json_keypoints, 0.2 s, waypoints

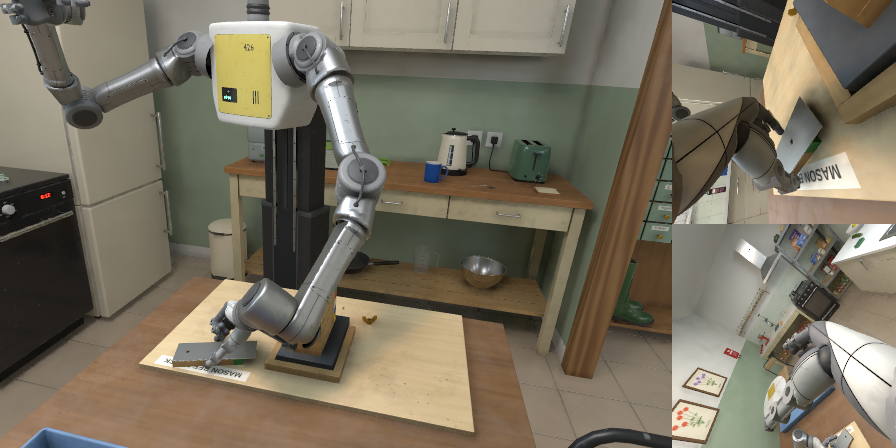R 556 -81 1474, 5 100 -3, 98 -6 -18, 104, tips 9 -10 133, 25 112 135, 7 113 135, -11 113 131. L 532 318 810, 39 -47 -79, 76 65 -1, 47, tips 11 -7 134, 16 -95 135, 7 -47 80, -11 -44 71. Camera 1005 912 1370, -78 -51 -35, -56 83 4
{"right": {"points": [549.9, -201.0, 1477.9, 495.3, -77.7, 1485.6, 616.8, -84.6, 1463.0], "thumb": [8.8, -9.9, 133.1], "index": [24.9, 112.2, 134.9], "middle": [6.5, 112.7, 135.4], "ring": [-11.4, 113.1, 131.4]}, "left": {"points": [484.8, 375.3, 904.3, 557.9, 340.3, 809.6, 506.4, 296.6, 810.0], "thumb": [11.5, -7.1, 134.0], "index": [15.9, -94.7, 135.4], "middle": [6.8, -47.0, 79.7], "ring": [-10.6, -43.6, 70.8]}}

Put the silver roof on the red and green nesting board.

{"right": {"points": [549.7, -201.0, 1477.9, 495.1, -77.8, 1485.6, 616.5, -84.7, 1463.1]}, "left": {"points": [484.7, 374.9, 902.9, 557.9, 340.4, 808.1, 506.5, 296.7, 808.4], "thumb": [11.4, -7.6, 134.0], "index": [16.3, -94.4, 135.4], "middle": [6.8, -47.4, 79.5], "ring": [-10.6, -43.9, 70.1]}}
